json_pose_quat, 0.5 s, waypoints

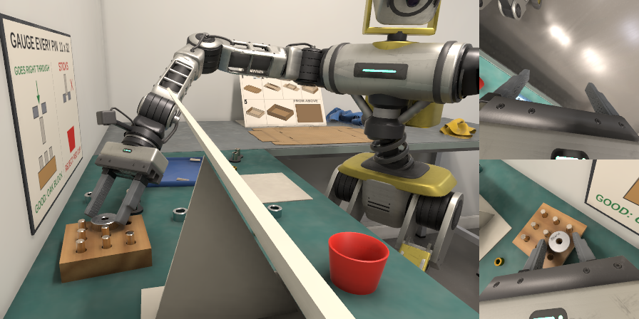R 665 -183 850, 65 26 -72, 37 -93 0, 52. L 303 463 960, 0 0 -100, 0 100 0, 110. Base. Camera 882 324 1096, -69 -67 -28, -70 71 3
{"right": {"position": [0.665, -0.183, 0.850], "rotation": [0.072, -0.910, -0.173, -0.370], "gripper": 0.052}, "left": {"position": [0.303, 0.463, 0.960], "rotation": [0.000, 0.000, 1.000, 0.000], "gripper": 0.110}, "base": [0.000, 0.000, 0.000]}

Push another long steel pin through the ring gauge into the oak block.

{"right": {"position": [0.627, -0.200, 0.900], "rotation": [0.055, -0.945, -0.215, -0.240], "gripper": 0.023}, "base": [-0.001, 0.000, 0.000]}
